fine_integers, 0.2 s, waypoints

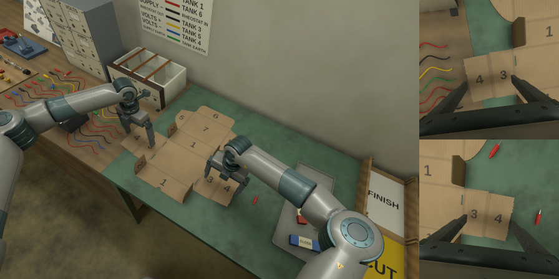R 641 -100 899, 1 6 -100, -15 -99 -6, 128. L 703 309 900, -2 -7 -100, -15 -99 7, 128. Base. Camera 244 -118 1687, 59 14 -80, 36 -93 10
64097,-9987,89856,-30716,2293,-110,12800,70326,30922,89975,30642,-2286,-177,12793,0,0,0

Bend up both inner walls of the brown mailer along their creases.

64239,-9422,88437,-30819,2498,-45,12739,70258,30340,88527,30881,-2249,75,12732,15,62,-7
